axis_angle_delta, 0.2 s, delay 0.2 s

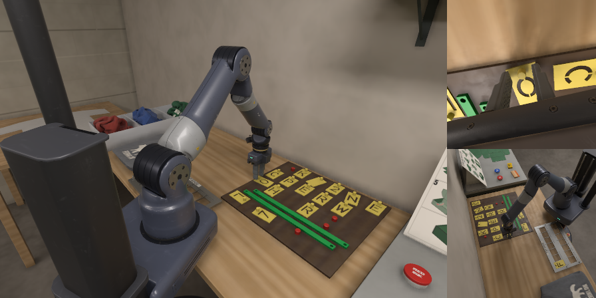R 549 -99 33, -1 1 -100, 95 -31 -1, 32. Base. Camera -352 -372 625, 80 40 -45, 44 -90 -1

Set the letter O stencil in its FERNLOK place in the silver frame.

position: -0.1 0.1 -0.6; rotation: -0.08 -0.99 -0.09 0.1
base: 0.0 0.0 0.0
